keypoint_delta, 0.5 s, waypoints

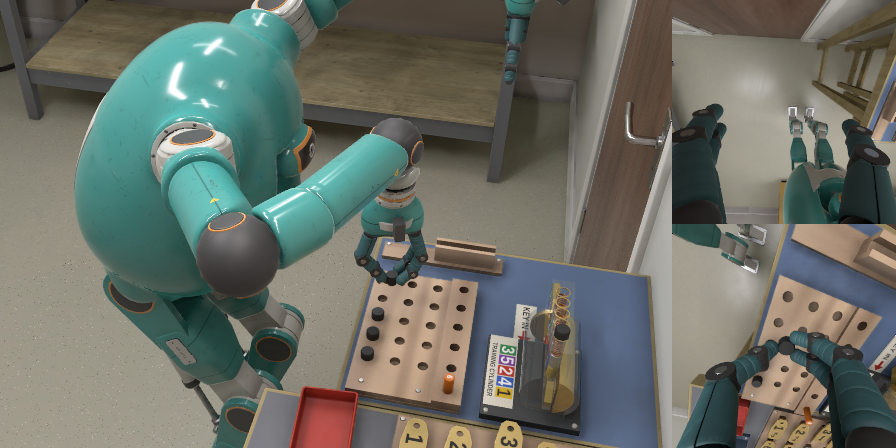R 85 908 954, 2 100 0, 98 -2 18, 11, tips 0 -14 146, 12 14 146, -12 14 147. L 315 770 1367, 0 100 0, -22 0 -98, 126, tips 0 75 145, 12 -74 147, -12 -74 147. Base. Camera 974, 0 65 76, 100 0 0

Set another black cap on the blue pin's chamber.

R603404421510499500488500496t500506498i500496499m500495499 L500500500
